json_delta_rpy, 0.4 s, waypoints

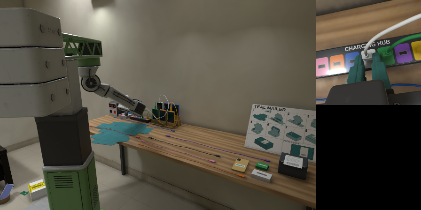R 901 -236 59, 52 -38 -76, -59 -81 0, 15. Base. Camera -970 -421 626, 97 0 -25, 0 -100 -3

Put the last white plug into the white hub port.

{"arm": {"position": {"x": 0.2, "y": 0.1, "z": -5.5}, "rotation": {"roll": 0.1, "pitch": 0.0, "yaw": 0.0}, "grip": 0.00}}
